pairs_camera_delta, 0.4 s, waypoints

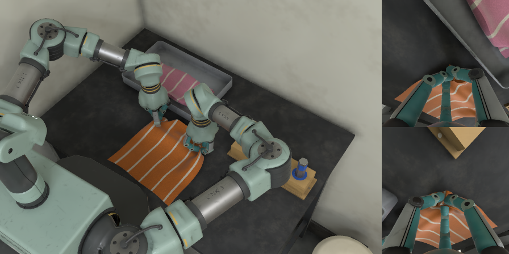R 38 67 1340, 5 59 81, -40 75 -52, 6, tips 0 -11 146, 0 4 145, -16 8 143. L -112 -34 1419, 5 58 81, 80 -51 31, 13, tips 0 11 144, -11 4 140, -19 -9 143. Base. Camera 1153, -5 -58 -81

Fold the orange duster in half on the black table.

R: position x=+3 y=-59 z=-69 rotation rx=-0.5 ry=-0.2 rz=-0.5 grip=-2 thumb thumb_x=+0 thumb_y=+15 thumb_z=-8 index index_x=-16 index_y=-14 index_z=-13 middle middle_x=+10 middle_y=-4 middle_z=-5 | L: position x=+1 y=-58 z=-69 rotation rx=+0.0 ry=-0.2 rz=-0.2 grip=-13 thumb thumb_x=+0 thumb_y=-9 thumb_z=-5 index index_x=-6 index_y=+5 index_z=-6 middle middle_x=+12 middle_y=+5 middle_z=-5 | base forward=+0 left=+0 turn_left=+0.0
